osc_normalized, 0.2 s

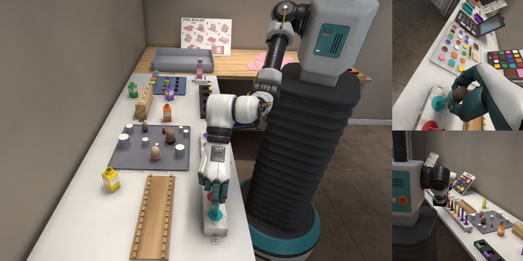R 661 -141 133, 2 1 -100, 93 37 2, 23, tips 15 27 124, 23 65 125, 5 65 125, -10 43 56, -22 41 51. Base. Camera 1061 -7 620, -73 -38 -57, -48 88 3

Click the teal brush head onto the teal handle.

[-0.009, 0.001, -0.041, 0.000, 0.000, 0.000, 0.82, 0.000, 0.000, 0.000, 0.000, 0.000, 0.000, 0.000, 0.000, 0.000, 0.000, 0.000, 0.000, 0.000, 0.000, 0.000, 0.000, 0.000, 0.000]
